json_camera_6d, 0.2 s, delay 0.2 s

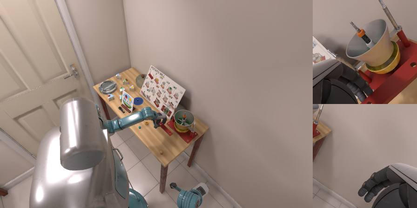R 191 436 844, -3 65 76, 84 -40 38, 40, tips 16 20 124, 24 75 125, 7 75 125. L 34 146 1288, 0 66 75, -76 49 -42, 23, tips 15 -28 124, 23 -65 125, 7 -65 124. Base. Camera 1211, 0 -66 -75
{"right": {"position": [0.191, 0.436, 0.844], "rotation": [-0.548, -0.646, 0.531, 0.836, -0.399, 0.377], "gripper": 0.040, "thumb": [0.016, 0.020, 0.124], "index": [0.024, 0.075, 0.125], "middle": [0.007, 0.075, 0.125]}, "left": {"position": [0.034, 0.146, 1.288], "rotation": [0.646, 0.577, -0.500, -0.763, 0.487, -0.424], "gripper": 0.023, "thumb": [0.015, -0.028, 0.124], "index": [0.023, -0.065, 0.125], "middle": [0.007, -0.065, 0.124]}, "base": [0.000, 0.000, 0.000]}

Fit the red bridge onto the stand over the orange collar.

{"right": {"position": [0.191, 0.436, 0.844], "rotation": [-0.549, -0.646, 0.531, 0.835, -0.400, 0.377], "gripper": 0.040, "thumb": [0.016, 0.020, 0.124], "index": [0.024, 0.074, 0.125], "middle": [0.007, 0.075, 0.125]}, "left": {"position": [0.107, 0.091, 1.254], "rotation": [0.653, 0.572, -0.497, -0.758, 0.492, -0.429], "gripper": 0.008, "thumb": [0.017, -0.047, 0.119], "index": [0.022, -0.056, 0.122], "middle": [0.006, -0.056, 0.121]}, "base": [0.000, 0.000, 0.000]}
